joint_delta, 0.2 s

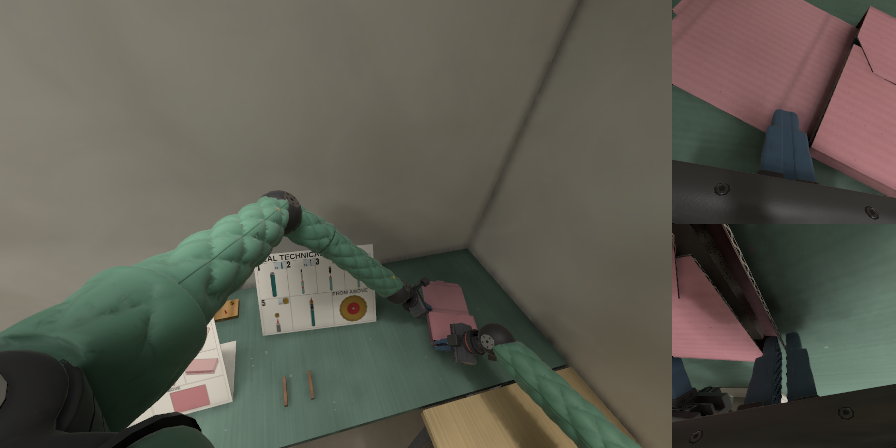R joints 18 42 -47 100 63 -55 -70, 647 -169 28, 14 53 -83, -95 -16 -27, 6. L joints 74 13 -129 77 -9 -9 -82, 793 -126 17, 35 -63 -69, -88 -48 0, 0. Torso joints 920. Base. Camera 146 24 909, 73 25 -64, 33 -94 0

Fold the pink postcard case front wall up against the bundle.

R477505507513462550498507 L487497504485495506498501 B500500500
